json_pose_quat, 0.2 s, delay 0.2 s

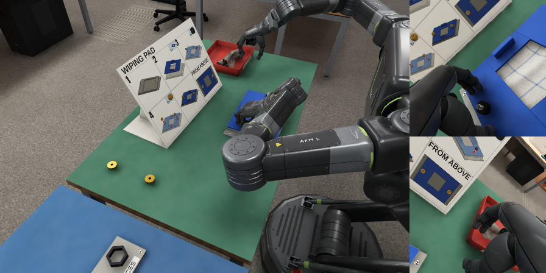R 514 -267 142, 0 0 -100, 100 -1 0, 50, tips 15 14 124, 24 79 125, 7 79 125, -10 41 66, -22 39 59. L 401 21 38, 0 0 -100, -99 17 0, 60, tips 15 -9 124, 24 -84 125, 6 -83 125, -10 -40 62, -22 -39 58. Base. Camera 250 753 720, 29 -64 -71, -91 -42 0
{"right": {"position": [0.514, -0.267, 0.142], "rotation": [0.001, 0.710, 0.704, 0.001], "gripper": 0.050, "thumb": [0.015, 0.014, 0.124], "index": [0.024, 0.079, 0.125], "middle": [0.007, 0.079, 0.125], "ring": [-0.010, 0.041, 0.066], "little": [-0.022, 0.039, 0.059]}, "left": {"position": [0.401, 0.021, 0.038], "rotation": [0.000, 0.645, -0.764, 0.000], "gripper": 0.060, "thumb": [0.015, -0.009, 0.124], "index": [0.024, -0.084, 0.125], "middle": [0.006, -0.083, 0.125], "ring": [-0.010, -0.040, 0.062], "little": [-0.022, -0.039, 0.058]}, "base": [0.000, 0.000, 0.000]}

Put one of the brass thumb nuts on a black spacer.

{"right": {"position": [0.514, -0.268, 0.142], "index": [0.023, 0.079, 0.125], "little": [-0.021, 0.039, 0.059]}, "left": {"position": [0.401, 0.022, 0.041], "middle": [0.006, -0.084, 0.125], "ring": [-0.010, -0.040, 0.066], "little": [-0.021, -0.039, 0.059]}}
